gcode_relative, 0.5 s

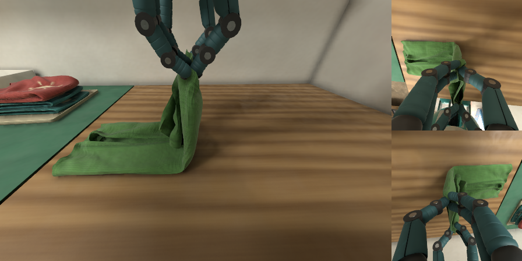R 370 21 179, 16 9 -98, -6 99 8, 0, tips 0 -23 144, 12 -8 143, -12 -9 142. L 477 21 175, 3 6 -100, 6 -100 -6, 0, tips 0 11 145, 12 -2 147, -12 -2 146. Base. Head 0 36. Camera 193 0 206, 81 0 -58, 0 -100 0

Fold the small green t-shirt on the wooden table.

T1 G91 G1 X-2.4 Y58.1 Z16.0
T2 G91 G1 X-2.4 Y52.4 Z11.9
